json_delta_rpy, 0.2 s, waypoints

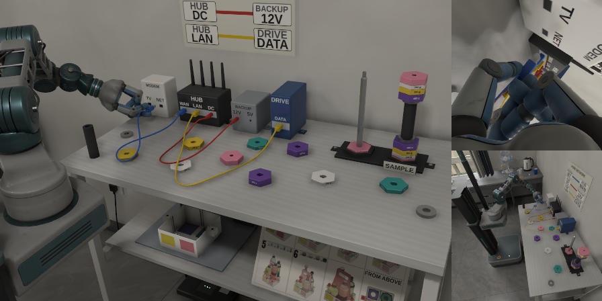R 630 168 867, 46 -75 -47, -2 -54 84, 0, tips 0 -21 161, -23 0 91, 0 -16 119, 8 0 142. Base. Camera -444 -808 1442, 75 48 -47, 50 -86 -7

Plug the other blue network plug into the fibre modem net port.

{"arm": {"position": {"x": 17.1, "y": 1.2, "z": -11.1}, "rotation": {"roll": 0.1, "pitch": -0.2, "yaw": 0.2}, "thumb": {"thumb_x": 0.0, "thumb_y": 31.0, "thumb_z": -18.4}, "index": {"index_x": -0.7, "index_y": 0.0, "index_z": 7.0}, "middle": {"middle_x": 0.0, "middle_y": -7.8, "middle_z": -15.4}, "ring": {"ring_x": -9.8, "ring_y": 0.0, "ring_z": 8.2}}}
